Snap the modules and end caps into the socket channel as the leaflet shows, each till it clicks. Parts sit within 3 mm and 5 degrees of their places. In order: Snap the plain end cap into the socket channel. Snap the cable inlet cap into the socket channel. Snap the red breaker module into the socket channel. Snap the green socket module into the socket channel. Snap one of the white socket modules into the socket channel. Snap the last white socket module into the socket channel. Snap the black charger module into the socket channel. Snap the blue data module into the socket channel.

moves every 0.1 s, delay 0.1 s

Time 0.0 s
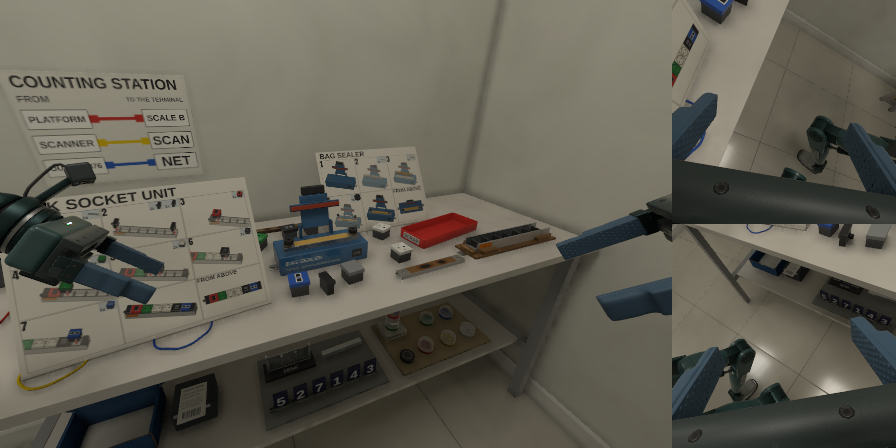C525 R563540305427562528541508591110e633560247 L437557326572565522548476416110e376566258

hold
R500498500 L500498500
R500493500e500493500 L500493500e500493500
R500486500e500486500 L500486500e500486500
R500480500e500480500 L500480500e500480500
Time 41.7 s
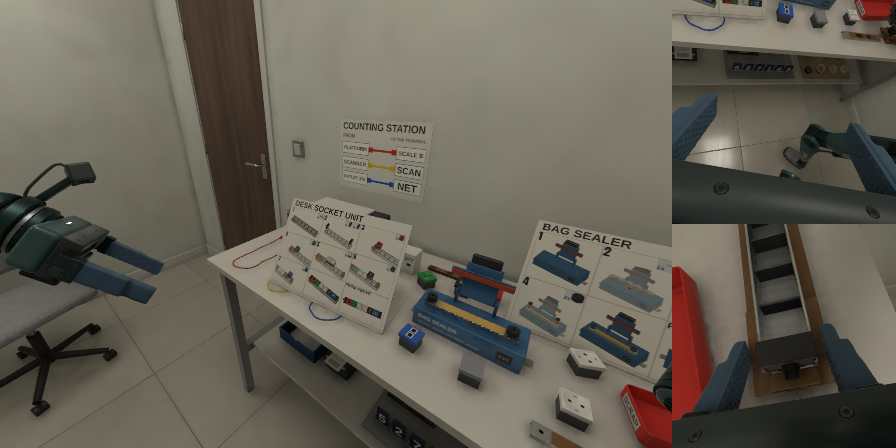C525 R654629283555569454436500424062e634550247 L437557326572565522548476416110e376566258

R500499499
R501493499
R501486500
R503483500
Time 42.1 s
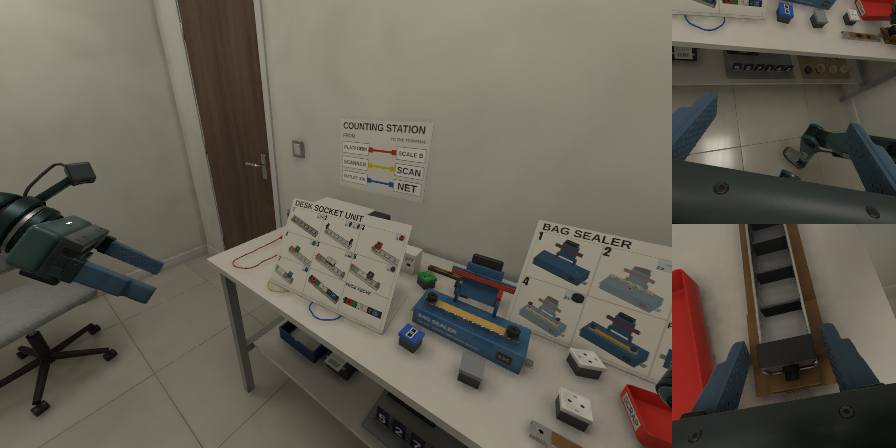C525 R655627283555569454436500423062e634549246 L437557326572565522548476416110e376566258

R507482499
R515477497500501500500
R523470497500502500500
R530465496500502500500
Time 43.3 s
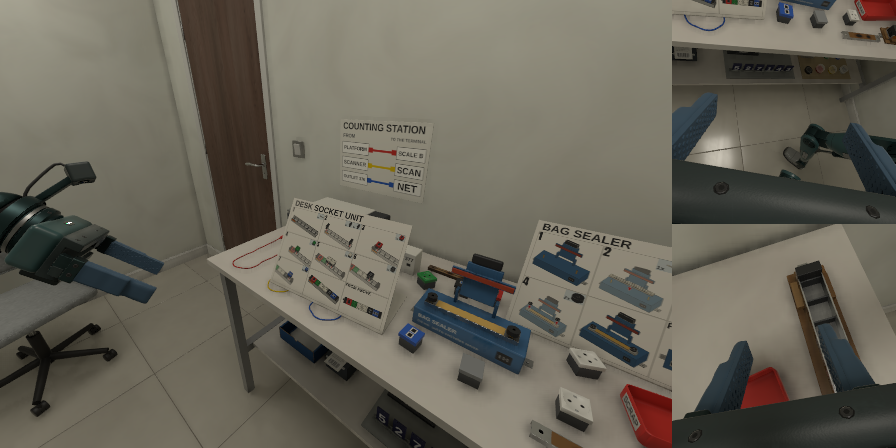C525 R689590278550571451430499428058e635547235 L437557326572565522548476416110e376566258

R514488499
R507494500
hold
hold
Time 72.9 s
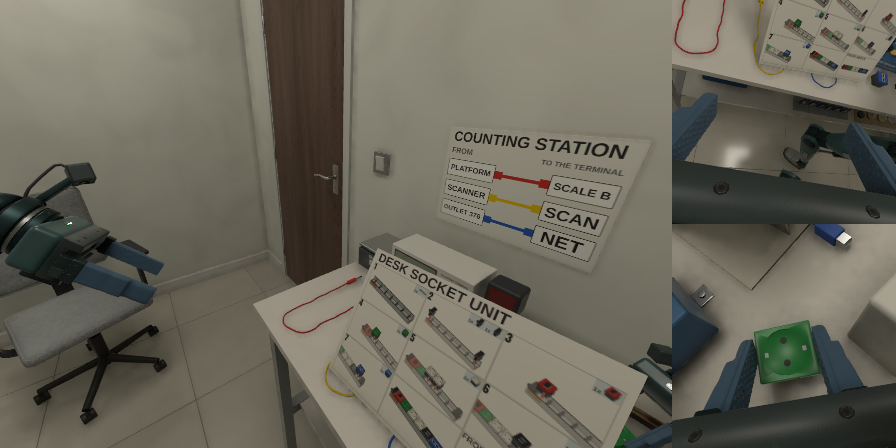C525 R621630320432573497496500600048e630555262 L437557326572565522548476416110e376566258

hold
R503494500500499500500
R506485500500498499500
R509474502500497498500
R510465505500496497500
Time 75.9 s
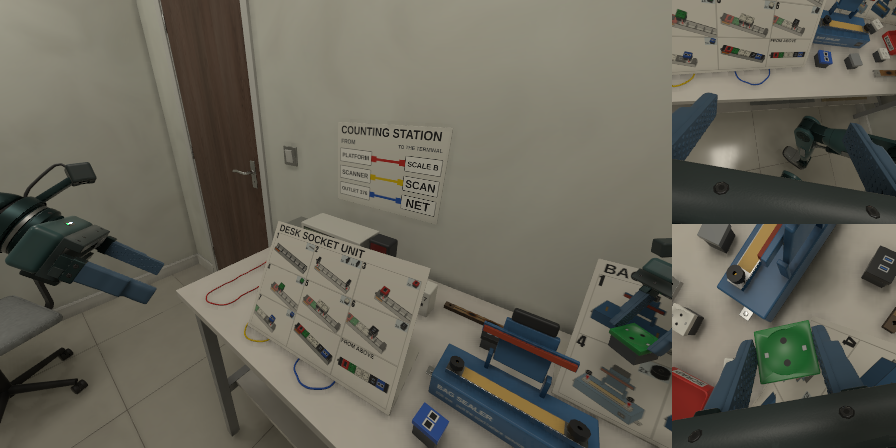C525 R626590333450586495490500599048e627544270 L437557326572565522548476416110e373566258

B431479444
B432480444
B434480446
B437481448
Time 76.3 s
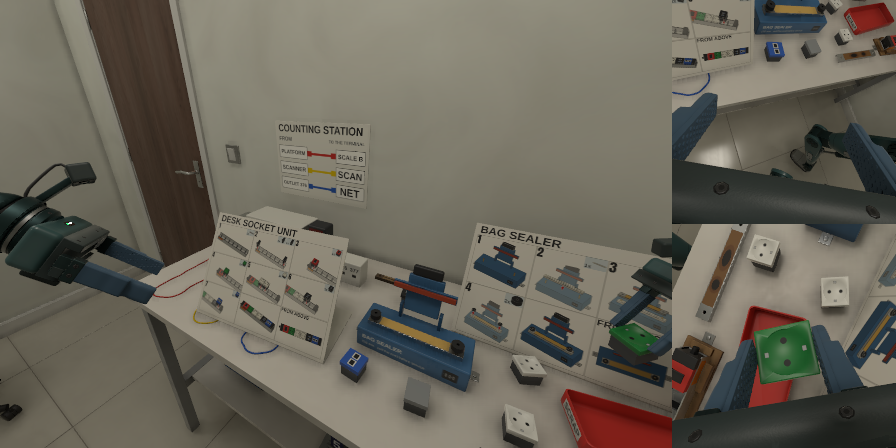C525 R626590333450586495490500599048e627544270 L437557326572565522548476416110e373566258

B442482452
B448484457
B454485462
B461487468
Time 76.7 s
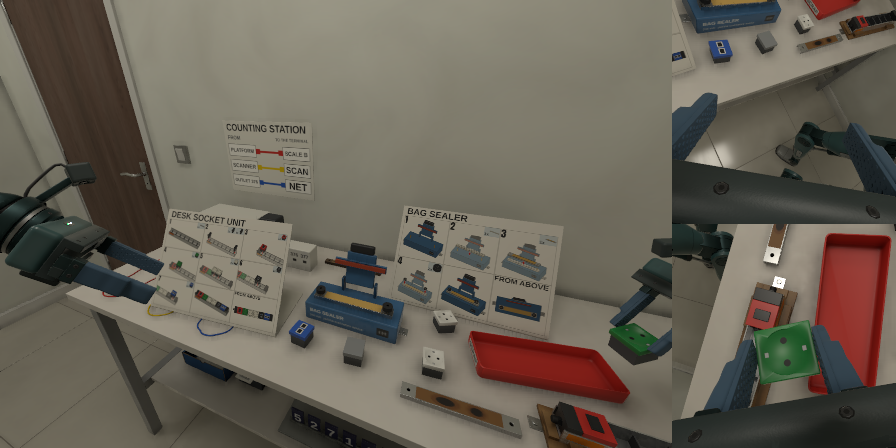C525 R626590333450586495490500599048e628544269 L437557327572566522548476416110e374566259

B469490474
B478493481
B487495489
hold
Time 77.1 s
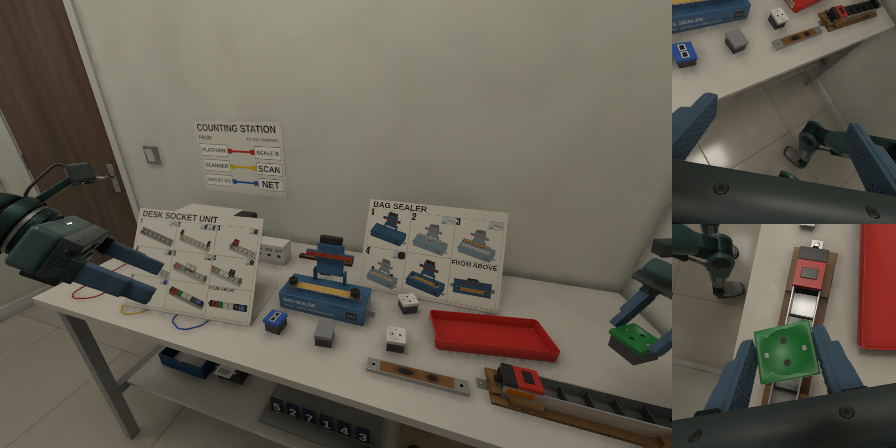C525 R626590333450586495490500599048e629544266 L437557327572565522548476416110e375566258

hold
hold
hold
hold
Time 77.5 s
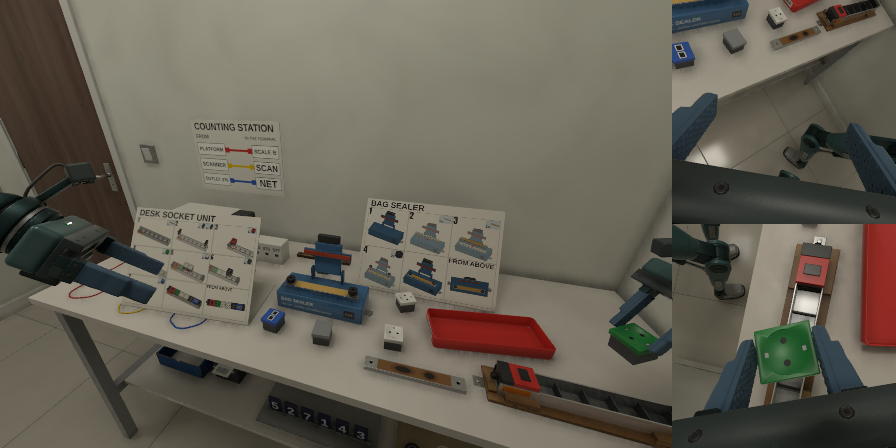C525 R626590333450587495490500599048e630544264 L437557326572565522548476416110e376566258

hold
hold
R499501500
R496505501500503501500
R491510502500506503500
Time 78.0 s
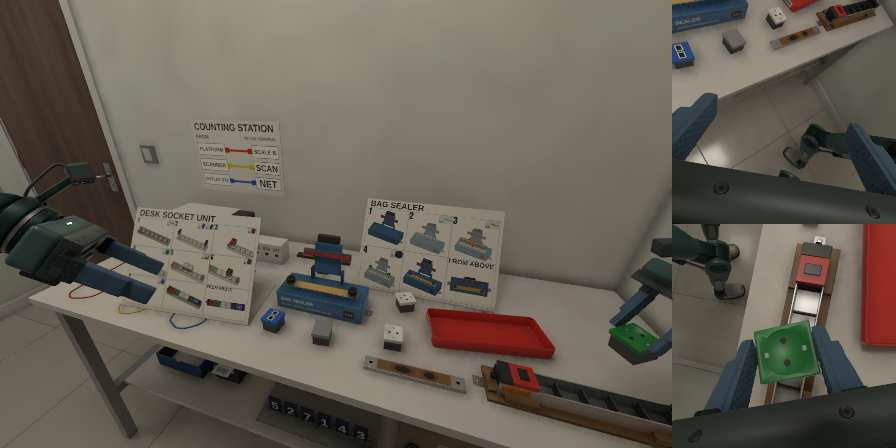C525 R626590333450587495490500599048e630544264 L437557326572565522548476416110e376566258

R484518503500510505500
R478525505500513506500
R474530507501515507500
R472533509502516508500
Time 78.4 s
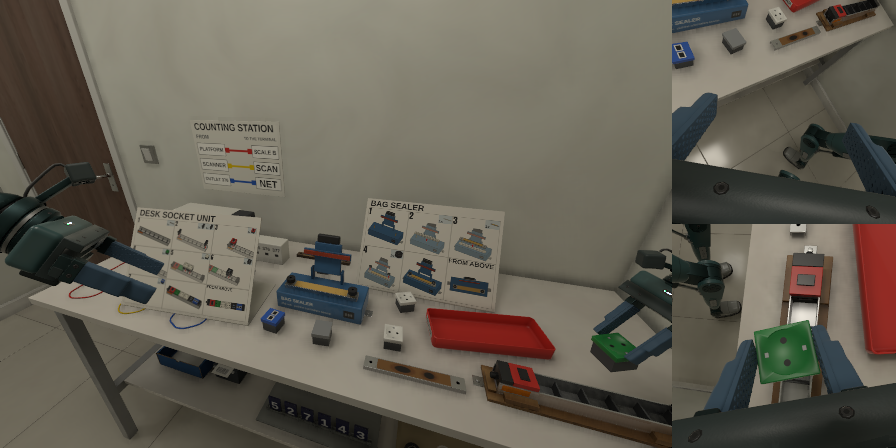C525 R620597334445583501503500600048e631546261 L437557326572565522548476416110e376566258

R474534510502516509500
R478532511502514508500
R484525510502510506500
R489516507502506504500
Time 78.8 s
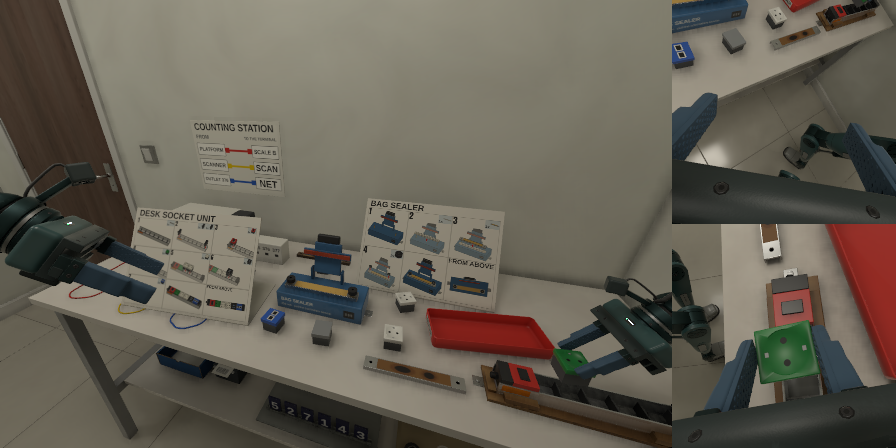C525 R609611338437576515524500597048e632549258 L437557326572565522548476416110e376566258

R495508504501503502500
hold
R500500500
hold
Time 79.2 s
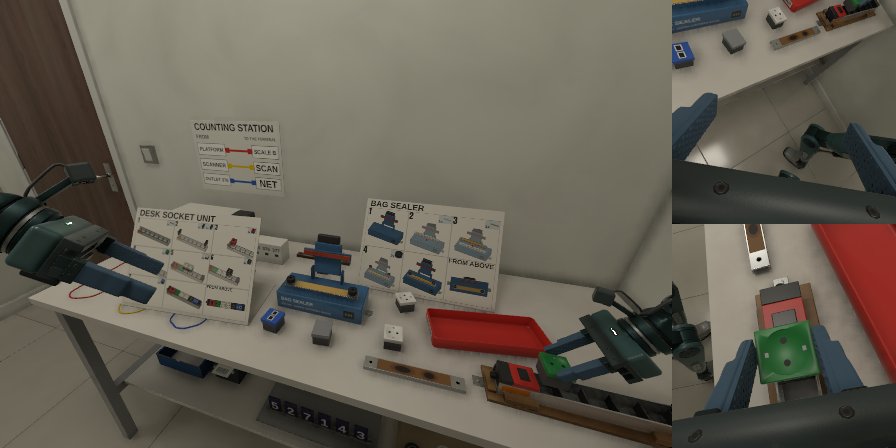C525 R606615340435573520530500595048e631550259 L437557326572565522548476416110e376566258

R500501500
R500506500499500500500
R499511500498500500500
R499515500
R500516500
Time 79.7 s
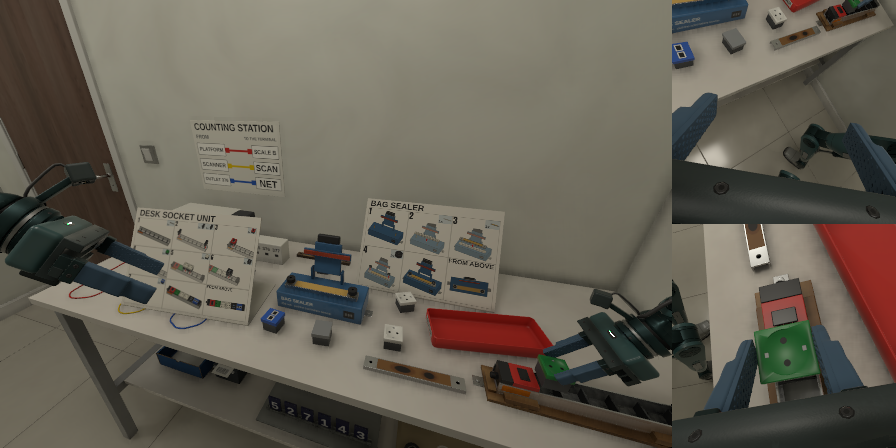C525 R606617340435574519530501595048e631550260 L437557326572565522548476416110e376566258

R500516499
R500516499
R500516499
R499518499
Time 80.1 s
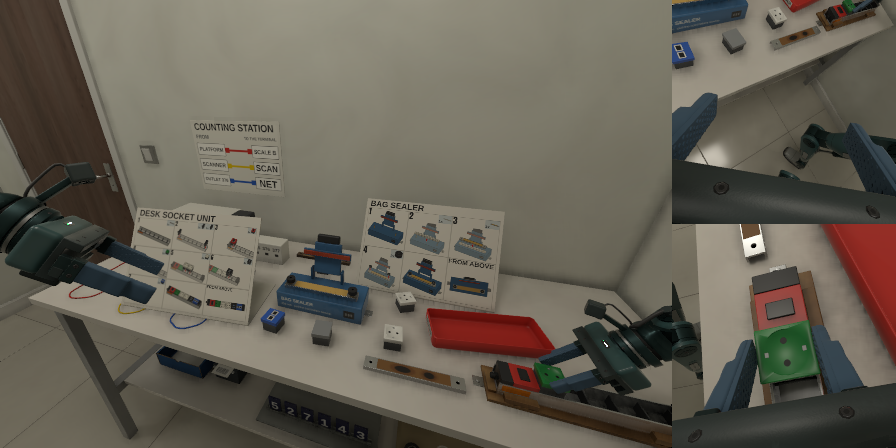C525 R606623341435573520530501595048e630552263 L437557327572565522548476416110e376566258

R499518499
R499516499
R499513499
hold
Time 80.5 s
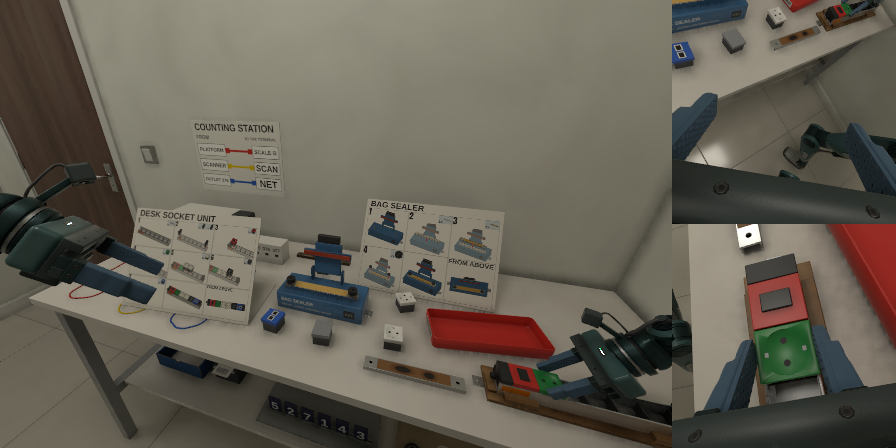C525 R606627341435573520530501595048e630554264 L437557327572565522548476416110e376566258

hold
hold
R499505499
R499500499
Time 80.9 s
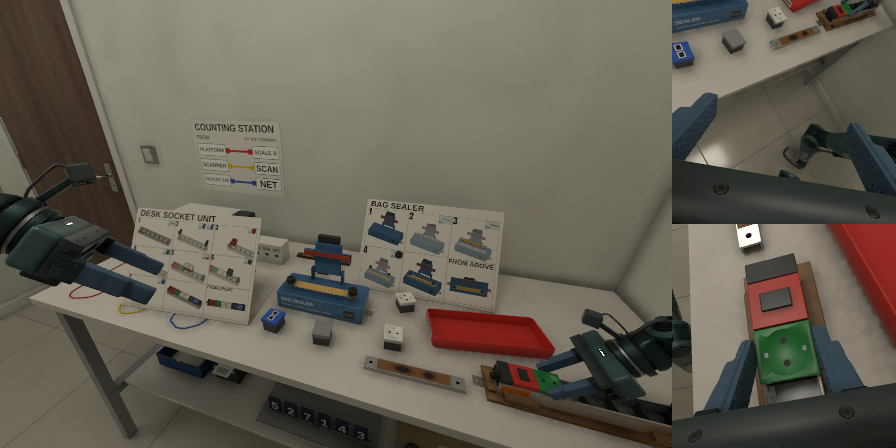C525 R606628341435573520530501595048e630554265 L437557327572565522548476416110e376566258

R499497499
R499495499
hold
hold
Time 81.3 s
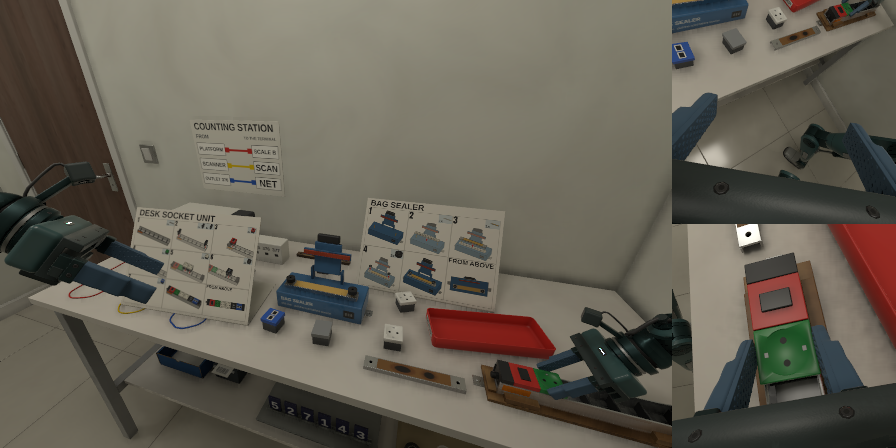C525 R606627340436574520530501595048e630553263 L437557326572565522548476416110e376566258

hold
R499501499
R499504499
R499502499
R500500499499500501514
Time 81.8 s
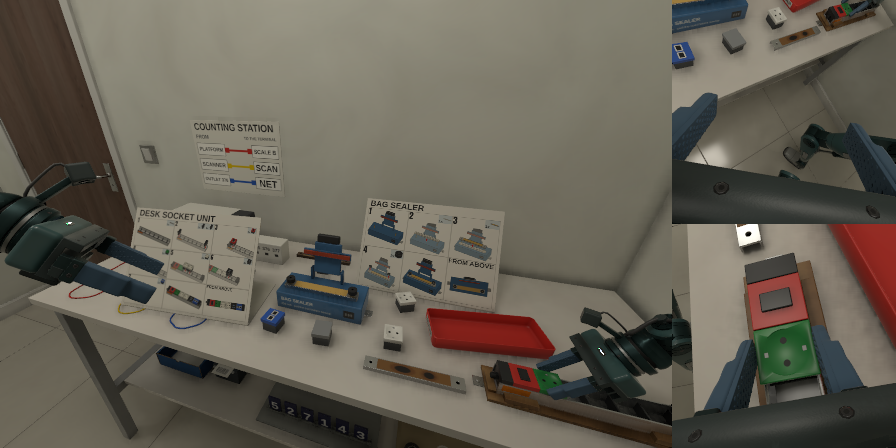C525 R606627341436574520530501595048e630553264 L437557326572565522548476416110e376566258

hold
hold
hold
R500499500
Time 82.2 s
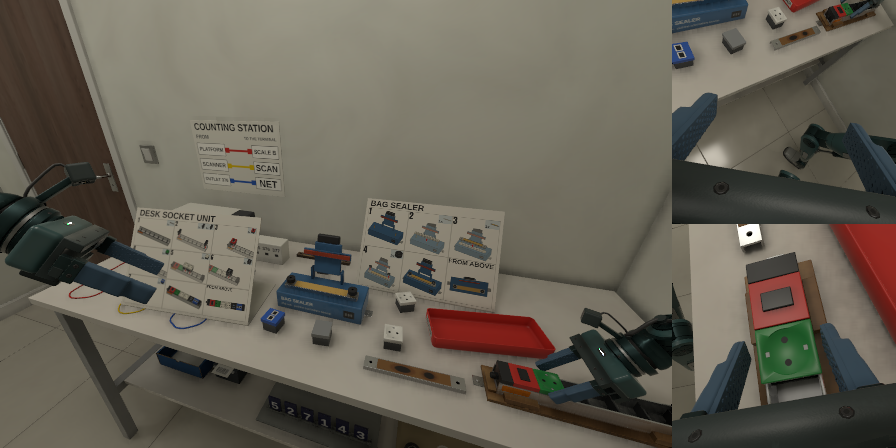C525 R606627340435574519530502595062e630554264 L437557326572565522548476416110e376566258

R500493500
R499487501
R498482501501501500500
R496480500500503499500
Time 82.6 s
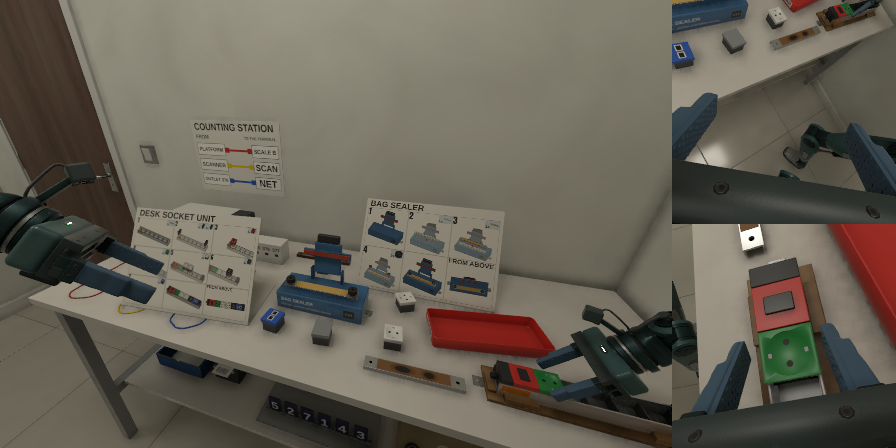C525 R606625340435574519530502595062e630553263 L437557326572565522548476416110e376566258

R490476500500509499500
R482472502501514500500
R478473504501517500500
R476476507500519500500
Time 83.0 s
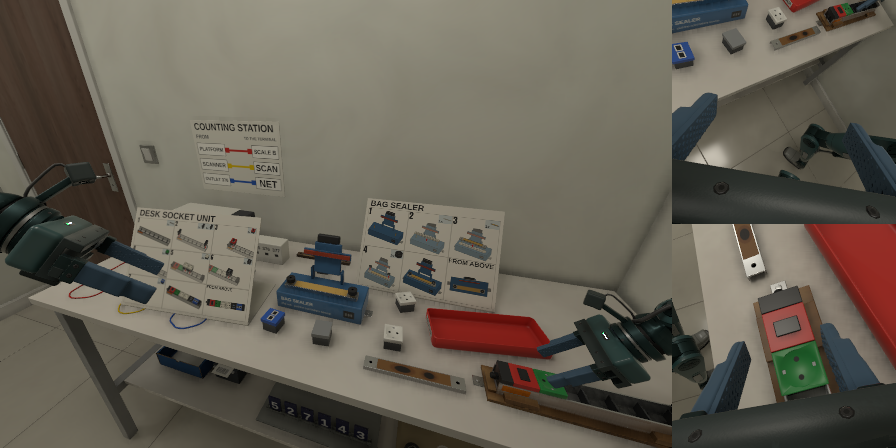C525 R601615340438574527541501591062e633550255 L437557326572565522548476416110e376566258

R474480515501520501500
R472484523502520502500
R470490533503519503500
R468497541503518503500e493498530 Le500500500
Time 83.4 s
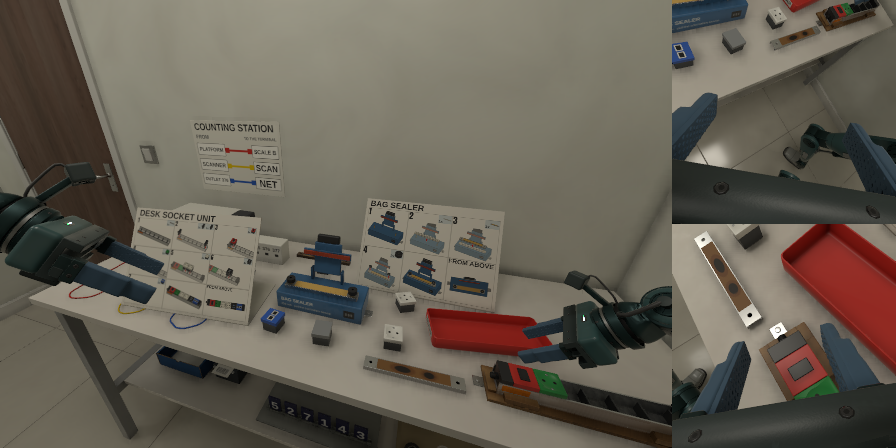C525 R591607346448573544565501576062e634548251 L437557326572565522548476416110e376566258

R468504546503517503500e488498540
R468508548503516502500e484497546
R469513547502515501500
R470513547503515501500
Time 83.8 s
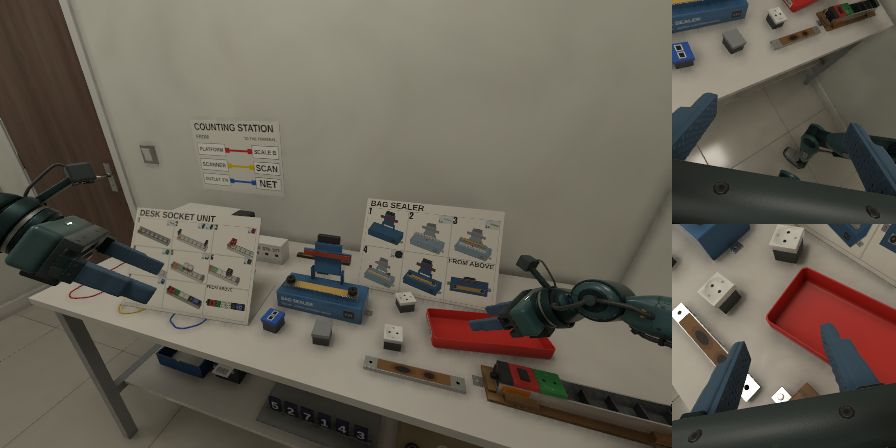C525 R578607364458570558581501558062e629548266 L437557326572565522548476416110e376566258

R471515547503515501500
R471515547504515501500
R472515548504515501500
R473515547503516501500
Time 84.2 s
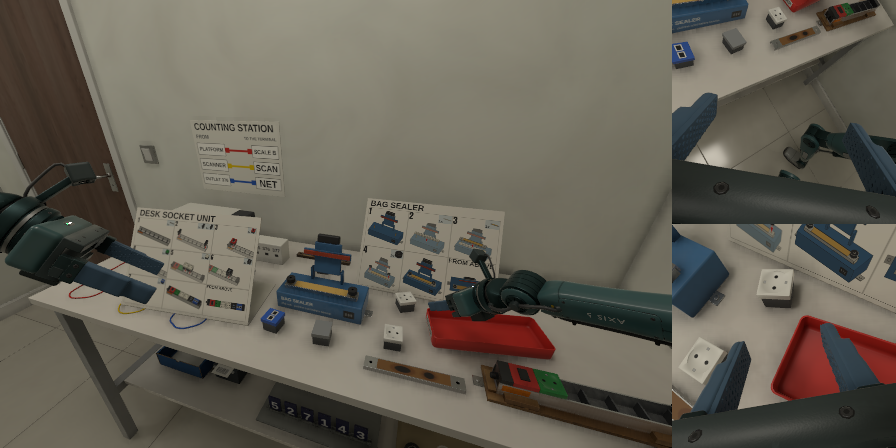C525 R565613384469566569591500540062e617550286 L437557326572565522548476416110e376566258

R476514543503515500500e457522535
R479513538503514500500e459519527
R485509528503510500500e467515520
R492507518501507500500
